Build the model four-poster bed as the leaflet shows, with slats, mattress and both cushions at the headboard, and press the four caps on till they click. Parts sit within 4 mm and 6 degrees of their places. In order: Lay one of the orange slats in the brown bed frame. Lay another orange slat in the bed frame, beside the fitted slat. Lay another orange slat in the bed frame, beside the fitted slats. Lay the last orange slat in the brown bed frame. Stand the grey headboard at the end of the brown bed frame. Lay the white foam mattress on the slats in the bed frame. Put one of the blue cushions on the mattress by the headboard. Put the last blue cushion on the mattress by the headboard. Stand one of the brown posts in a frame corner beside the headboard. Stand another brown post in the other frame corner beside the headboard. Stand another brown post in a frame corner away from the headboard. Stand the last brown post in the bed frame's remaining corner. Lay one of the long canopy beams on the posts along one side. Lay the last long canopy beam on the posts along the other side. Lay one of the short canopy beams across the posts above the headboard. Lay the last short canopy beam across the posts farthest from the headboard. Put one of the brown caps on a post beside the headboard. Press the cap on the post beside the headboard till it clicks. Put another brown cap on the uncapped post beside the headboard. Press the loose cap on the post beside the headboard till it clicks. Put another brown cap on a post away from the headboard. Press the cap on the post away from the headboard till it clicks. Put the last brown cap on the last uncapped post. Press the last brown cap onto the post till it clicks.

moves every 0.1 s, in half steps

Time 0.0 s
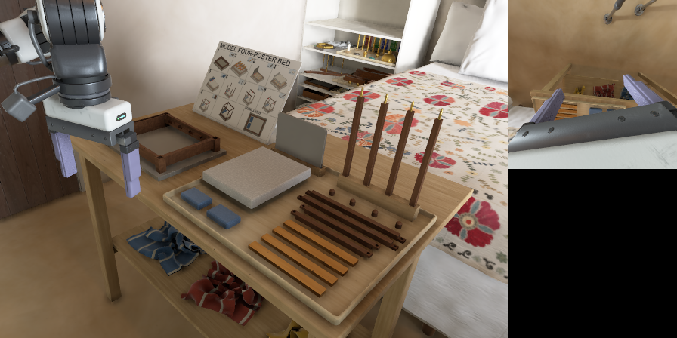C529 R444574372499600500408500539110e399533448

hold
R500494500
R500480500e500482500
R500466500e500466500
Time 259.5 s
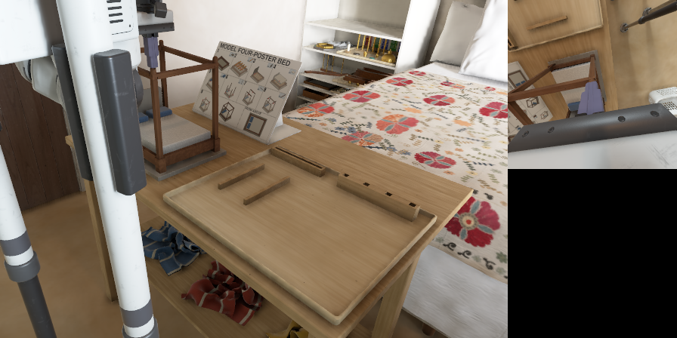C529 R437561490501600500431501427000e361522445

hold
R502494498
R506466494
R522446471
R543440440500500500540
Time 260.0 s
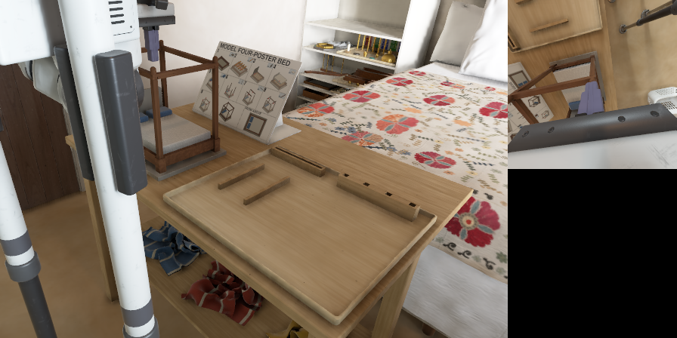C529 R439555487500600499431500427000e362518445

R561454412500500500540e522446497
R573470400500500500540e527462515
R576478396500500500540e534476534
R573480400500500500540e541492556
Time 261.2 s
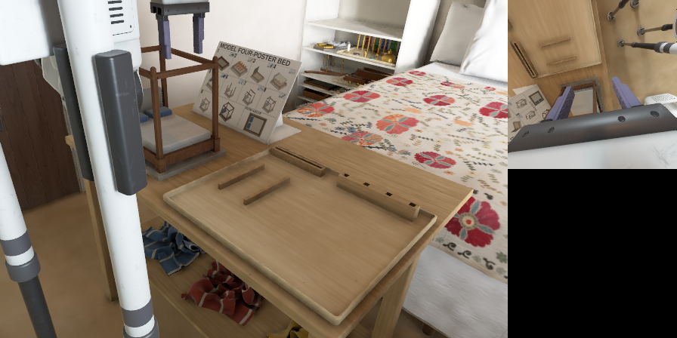C529 R462544455500600500431500427070e376511458

R500500500
hold
hold
hold
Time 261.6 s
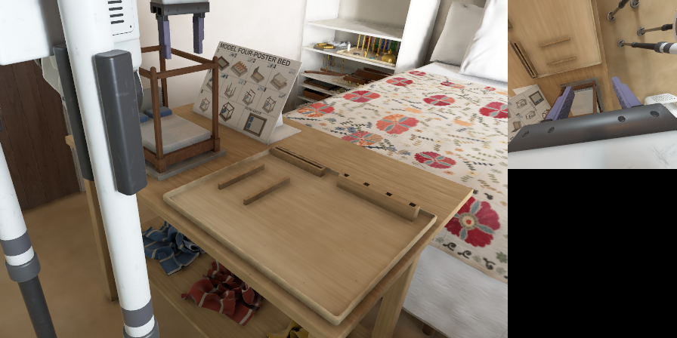C529 R462544455500600500431500427070e376511458

hold
hold
hold
hold
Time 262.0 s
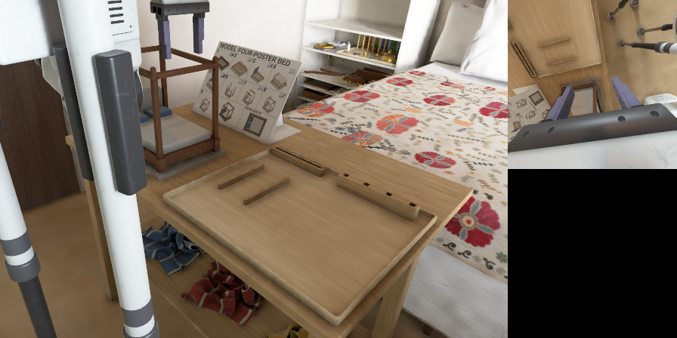C529 R462544455500600500431500428070e375511458

done
